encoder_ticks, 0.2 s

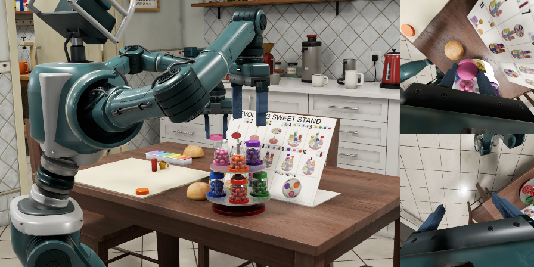R joints 132 76 -100 113 -67 114 -139, 339 -362 370, -1 0 -100, 0 100 0, 110. L joints 109 42 -112 90 104 -81 -69, 510 227 214, 1 0 -100, 92 -40 1, 45. Torso joints 364. Base. Camera -233 -1522 575, 36 92 -18, 93 -37 -2
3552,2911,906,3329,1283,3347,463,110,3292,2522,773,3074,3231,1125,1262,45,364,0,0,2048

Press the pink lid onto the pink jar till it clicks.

3551,2913,905,3331,1282,3346,463,110,3310,2465,796,3092,3257,1110,1335,34,365,0,0,2048
